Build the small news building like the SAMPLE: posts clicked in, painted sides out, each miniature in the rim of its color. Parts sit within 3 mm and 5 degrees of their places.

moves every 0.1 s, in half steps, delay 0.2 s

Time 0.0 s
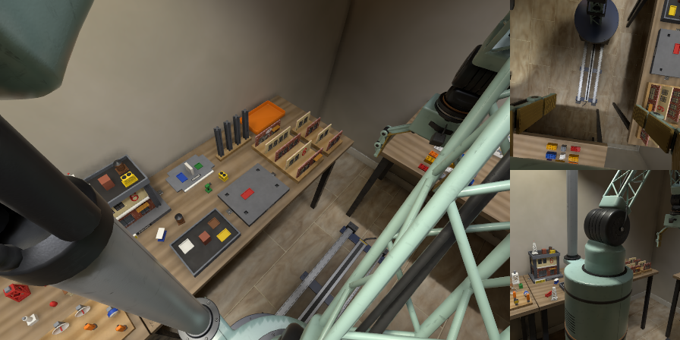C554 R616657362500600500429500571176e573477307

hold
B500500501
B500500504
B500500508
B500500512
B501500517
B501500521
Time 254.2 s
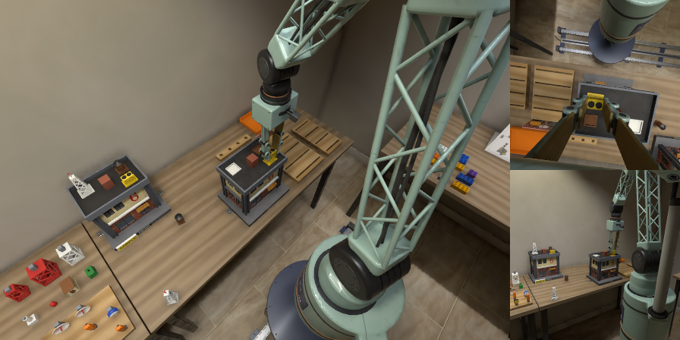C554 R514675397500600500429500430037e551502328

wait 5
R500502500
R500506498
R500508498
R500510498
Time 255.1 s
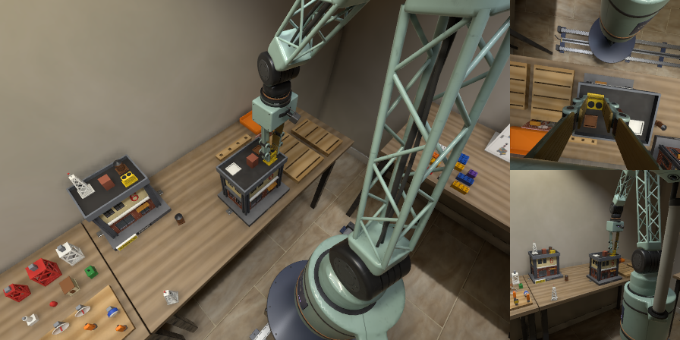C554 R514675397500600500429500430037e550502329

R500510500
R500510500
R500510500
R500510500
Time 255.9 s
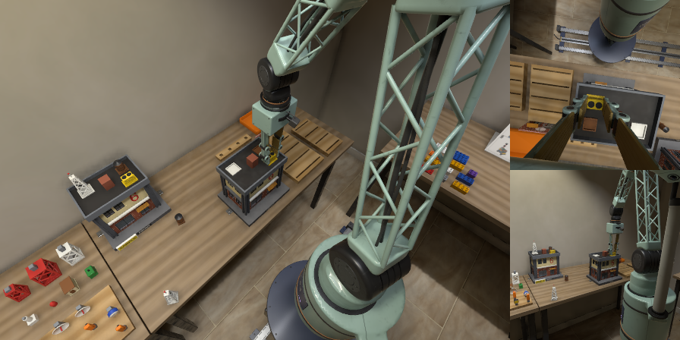C554 R514679397500600500429500430037e549503332

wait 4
R500500500500500500515
hold
hold
hold
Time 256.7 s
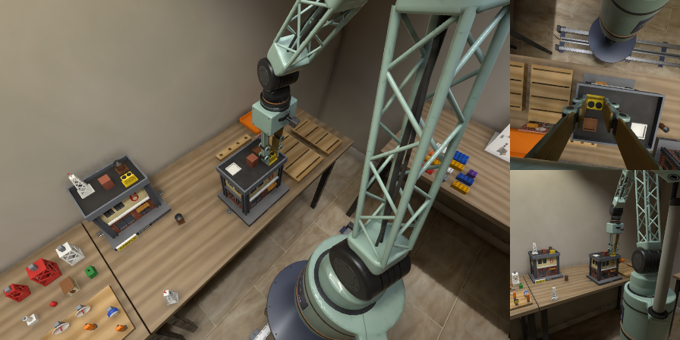C554 R514679397500600500429500430049e549503332

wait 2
R500486500
R500470500
R500448498
R496434498
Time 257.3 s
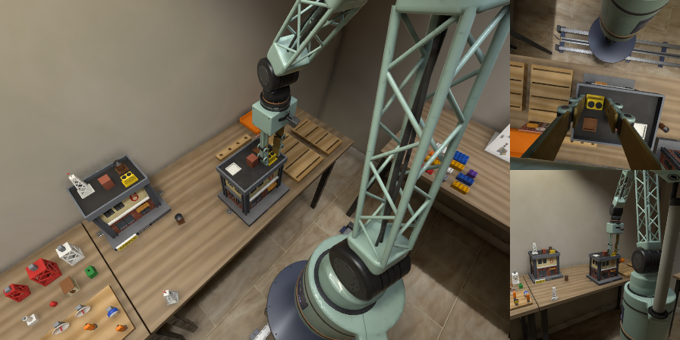C554 R514677397500600500429500430052e550502329

R480436492500502500500
R456452481
R423478468498502500500
R401498456498504500500
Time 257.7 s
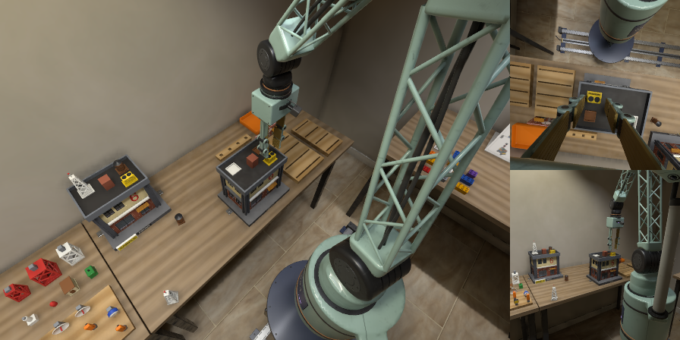C554 R512665396500600501428500431052e554500319

R389516452498506500500
R387522450498506502500
R385526448498506504500
R385526450498506506500
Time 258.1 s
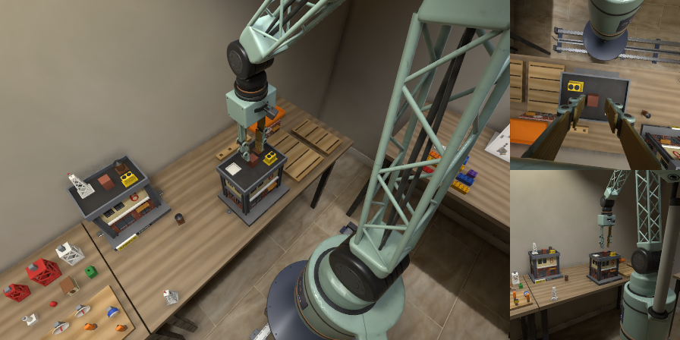C554 R492665387502600501426503433052e545501320

R385528450496508506500
R385530450496508506500
R387534450496506506500
R389538450498506506500
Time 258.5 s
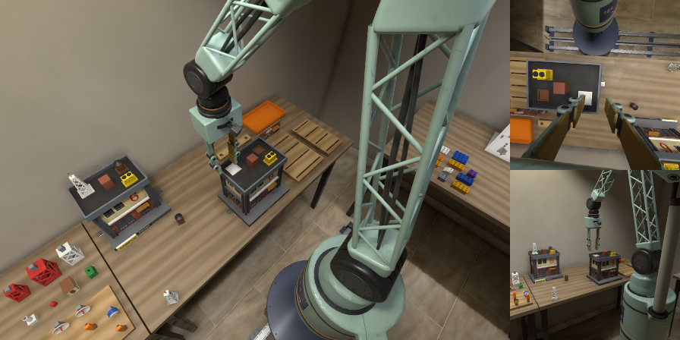C554 R468670377503600501422503437052e531504323

R391546452498508506500
R395556452496508506500
R403568456496508506500
R411580460498510506500
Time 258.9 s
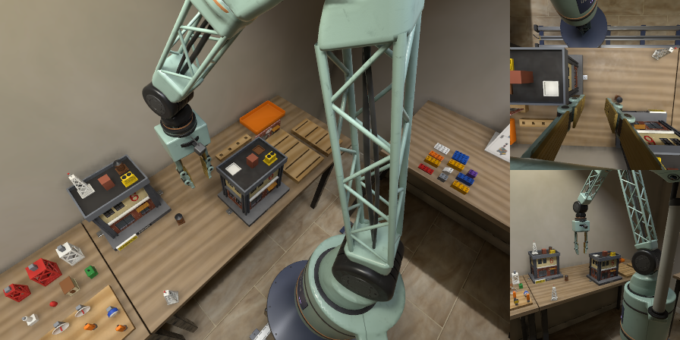C554 R446678367503600502419503441052e513510325

R425590464498510506500
R439596471498508506500
R458592481
R474584487500502506500
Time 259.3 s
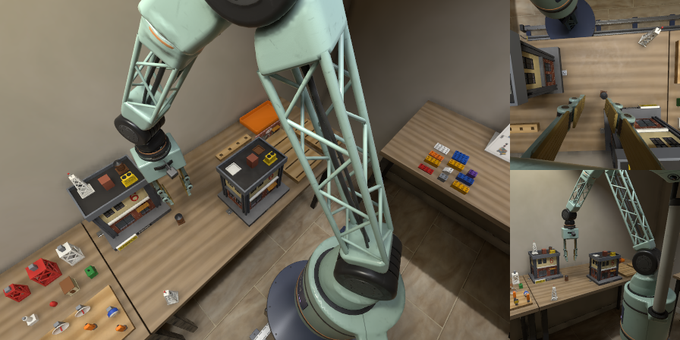C554 R429694360502600501416502447052e493520328

R488570496
R494556498500502504500
R498538500
R500524498
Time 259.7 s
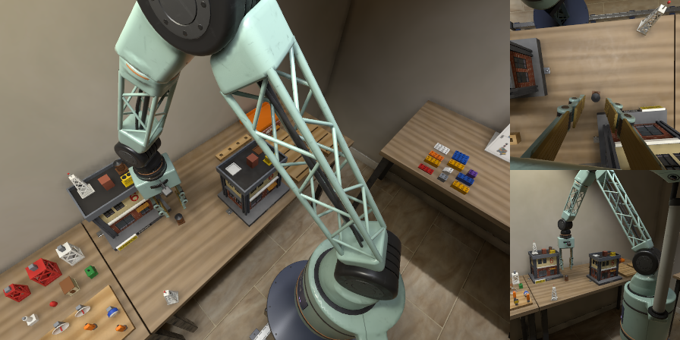C554 R424711357501600501415501448052e482528332

R500512500
R500504500
hold
hold
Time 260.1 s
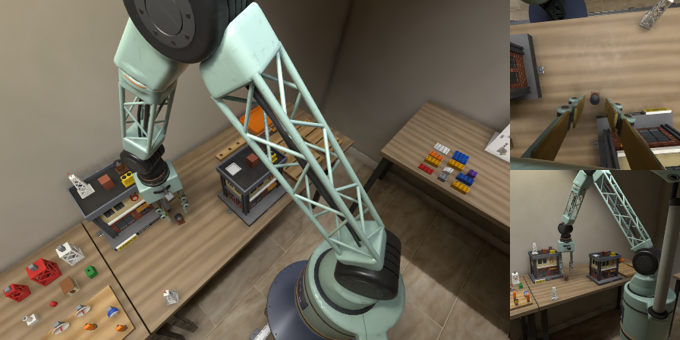C554 R424715357500600500414501448052e480529333

hold
R498510502
R498520502
R498536504
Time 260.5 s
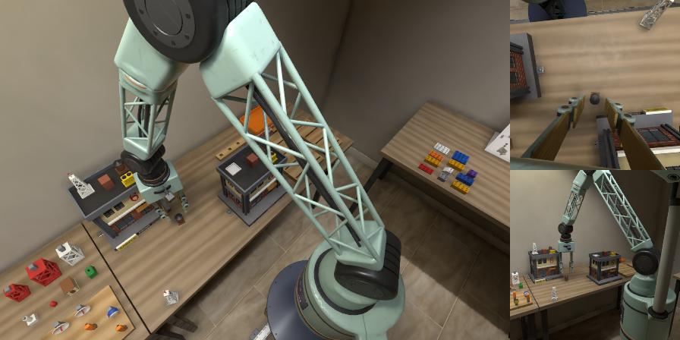C554 R424715357500600501414500448052e479530333

R500546502
R500548502
R500540500
R500526500
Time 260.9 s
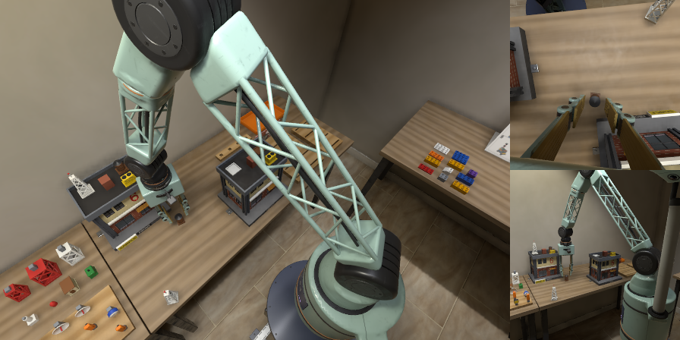C554 R423724358501600500414501448052e473535336

R500516500
hold
R500502500
hold
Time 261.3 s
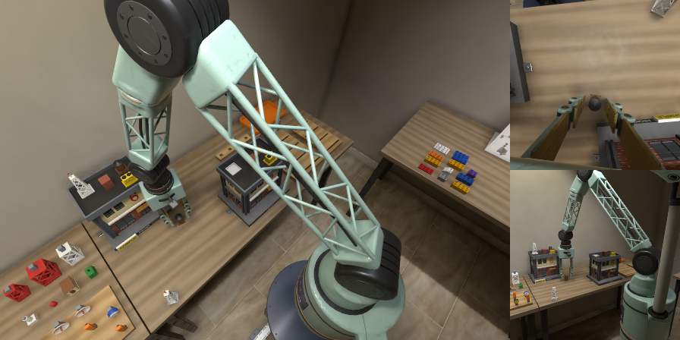C554 R423728358500600500414500448052e471537337

R500500500500498500472
hold
hold
hold
hold
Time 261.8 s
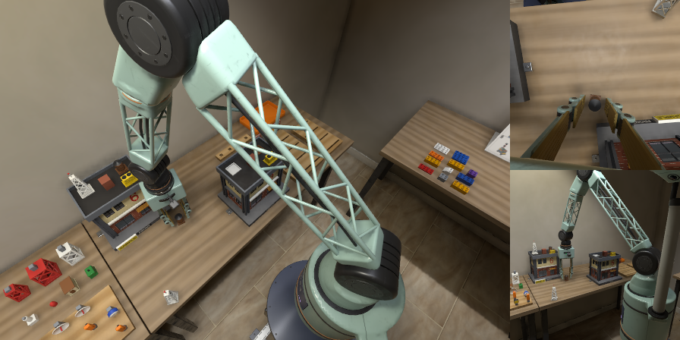C554 R423728358500600500415500448044e471537337

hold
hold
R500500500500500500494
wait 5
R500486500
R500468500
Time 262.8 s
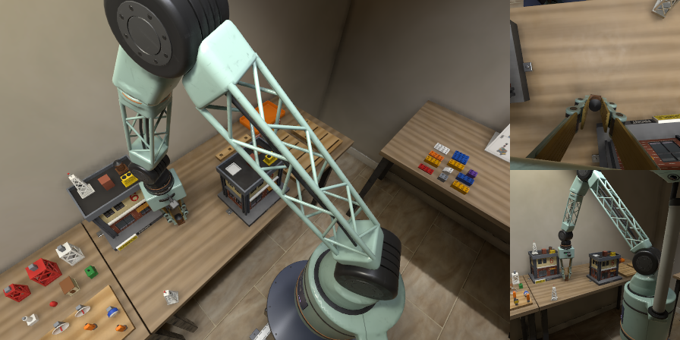C554 R423728358500600500415500448027e471537337

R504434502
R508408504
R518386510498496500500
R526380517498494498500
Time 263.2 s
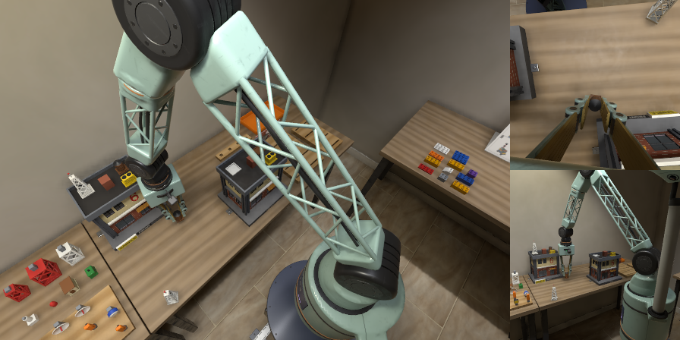C554 R424716358500600501415500448029e479530334

R537380527498492498500
R549384533500492498500
R565396543500492498500
R577408548500490496500
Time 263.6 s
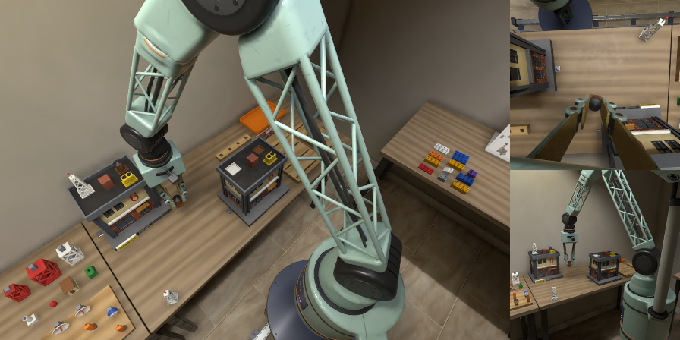C554 R431691363499600500418499443027e500516329

R587424556500490496500
R595434562500492496500
R601448568500492496500
R607460570500492494500
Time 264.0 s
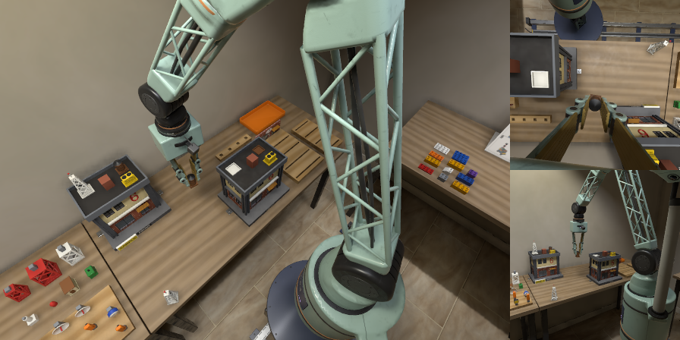C554 R449674374498600500422498438027e521508327

R609470570502492494500
R611474570504494494500
R611476572504494494500
R611478572502494494500
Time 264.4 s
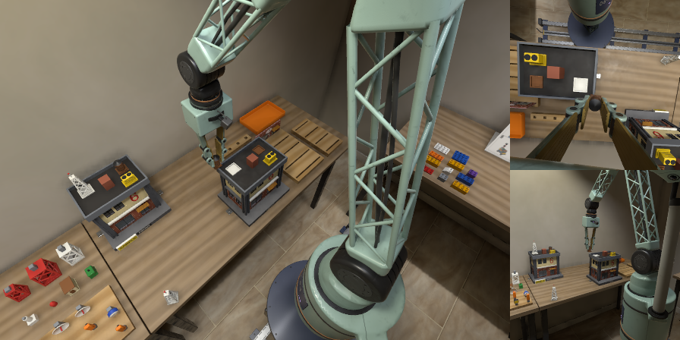C554 R470667388498600499425497434027e535504327

R609482570502494494500
R605488566504494494500
R591506558
R573522547
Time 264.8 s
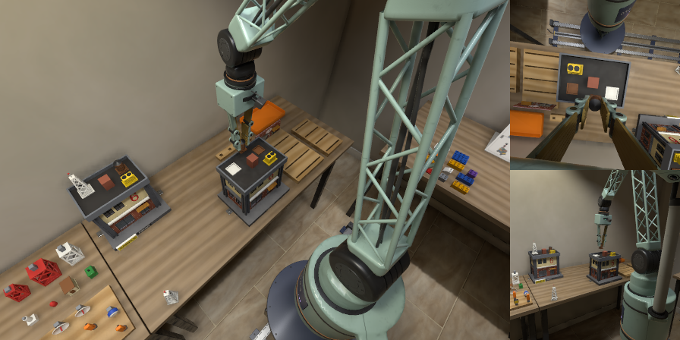C554 R492663403497600499428497431027e546502329

R545540531
R522548514
R506542504502498496500
R502528500
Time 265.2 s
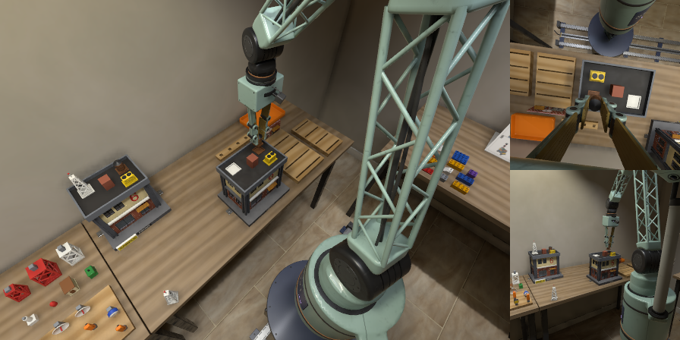C554 R503669409499600499428499430027e546504335

hold
R500506500
R500500500
hold
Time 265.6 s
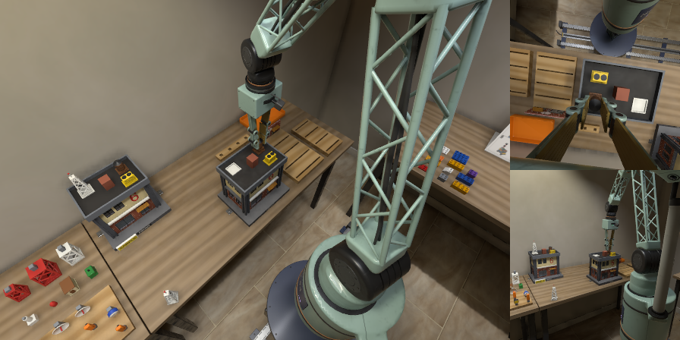C554 R503673409500600500429500430027e544505337

hold
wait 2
R500502500
R500506500502500500500
R500510500504500500500
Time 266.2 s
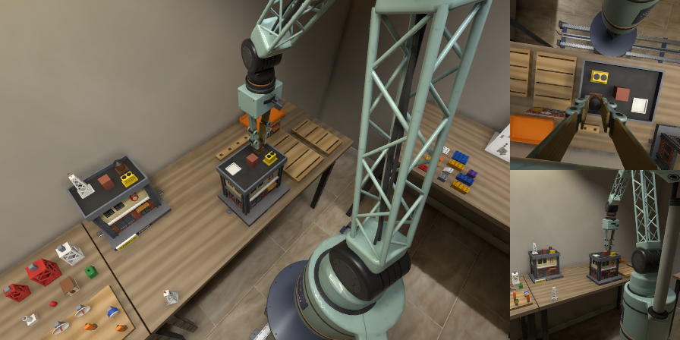C554 R503673409500600500429500430027e544505337

R500510500
R500510502
R500510500
R500510500
